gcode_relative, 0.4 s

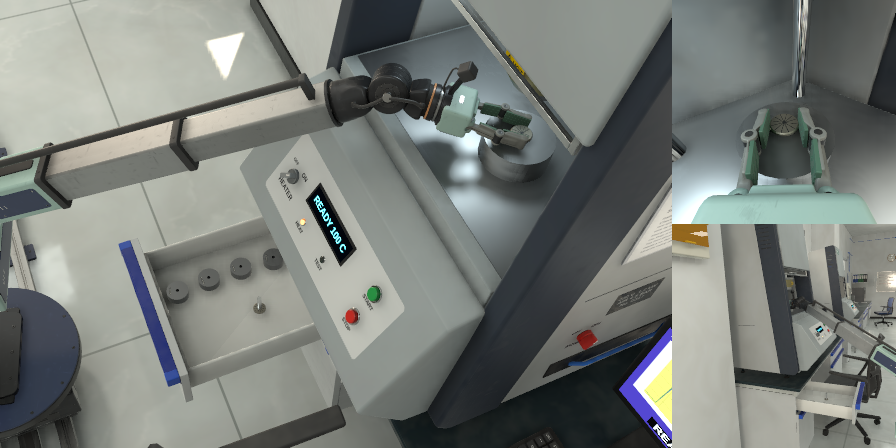R 1138 -252 711, 90 -41 -11, -42 -91 0, 36. Base. Camera 623 -1100 1712, 14 56 -81, 98 -16 6

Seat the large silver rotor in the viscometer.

G91 G1 X0.0 Y0.0 Z0.0 A0.0 B0.0 C0.0 S60.0
